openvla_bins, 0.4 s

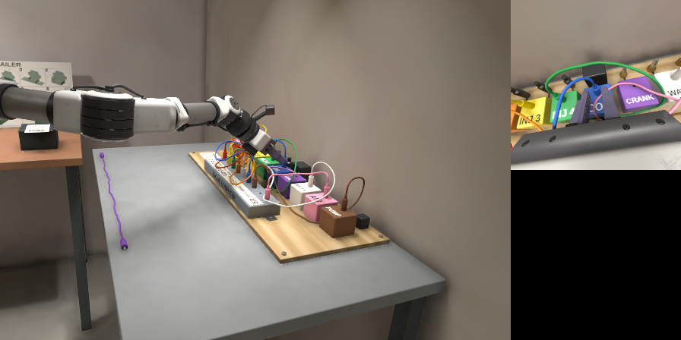R 69 -34 1159, 66 54 52, 40 33 -86, 22. Base. Camera 443, 6 -94 -33

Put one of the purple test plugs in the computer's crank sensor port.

96 81 95 126 118 130 50 128 128 128
